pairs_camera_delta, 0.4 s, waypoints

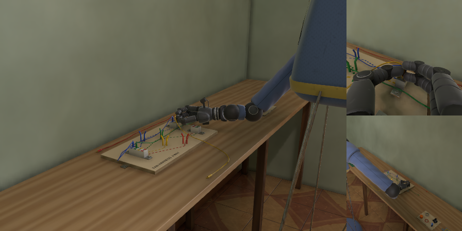R 14 4 1717, -96 6 26, 21 -41 89, 0, tips 0 -13 159, 15 4 159, -15 9 161. Base. Camera 604, 0 -95 -31

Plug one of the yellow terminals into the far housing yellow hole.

position x=+2 y=+6 z=+1 rotation rx=+0.0 ry=+0.1 rz=-0.2 thumb thumb_x=+0 thumb_y=+5 thumb_z=-3 index index_x=+0 index_y=-2 index_z=-1 middle middle_x=+0 middle_y=-5 middle_z=-3 | base forward=+0 left=+0 turn_left=+0.0
